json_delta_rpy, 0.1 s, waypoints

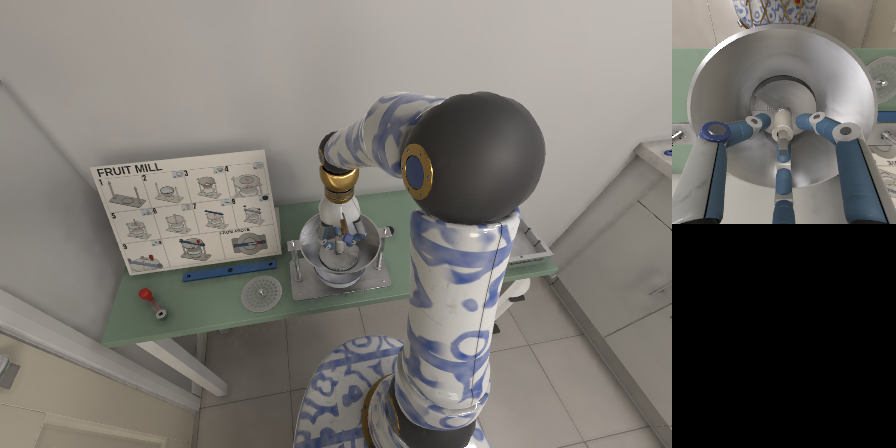R 439 47 976, -1 0 -100, 51 86 -1, 35, tips 0 -26 146, 22 13 147, -22 12 147. Base. Head -11 50. Camera 16 137 1548, 63 -12 -77, -19 -98 0

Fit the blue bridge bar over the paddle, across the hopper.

{"arm": {"position": {"x": 0.0, "y": 0.0, "z": 30.0}, "grip": 0.30, "thumb": {"thumb_x": 0.0, "thumb_y": -4.5, "thumb_z": 0.0}, "index": {"index_x": 4.7, "index_y": 2.6, "index_z": 0.0}, "middle": {"middle_x": -3.7, "middle_y": 2.7, "middle_z": 0.0}}, "base": {"forward": 0.5, "left": -0.7, "turn_left": 0.0}}
